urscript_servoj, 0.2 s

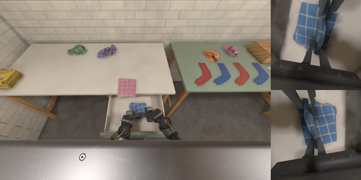R joints -3 5 -26 85 -10 -52 -67, 422 -85 683, 39 26 -89, 88 17 43, 11. L joints -4 -3 -43 80 30 -51 -68, 399 30 682, 46 -9 -88, -88 -17 -44, 24. Torso joints 845. Base. Head 0 57. Camera 120 0 1528, 54 0 -84, 0 -100 0
servoj([-0.0557, 0.0815, -0.4488, 1.4849, -0.1747, -0.9110, -1.1741]) # right
rq_move(229) # right
servoj([-0.0630, -0.0528, -0.7424, 1.4036, 0.5247, -0.8908, -1.1943]) # left
rq_move(200) # left
set_torso([0.845])
set_base([0.000, 0.000, 0.0000])
set_head([0.0017, 0.9988])

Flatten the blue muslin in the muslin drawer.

servoj([-0.0575, 0.0770, -0.4430, 1.4962, -0.1885, -0.9498, -1.1657]) # right
rq_move(199) # right
servoj([-0.0684, -0.0543, -0.7241, 1.4227, 0.5018, -0.9333, -1.1920]) # left
set_base([0.000, 0.000, -0.0004])
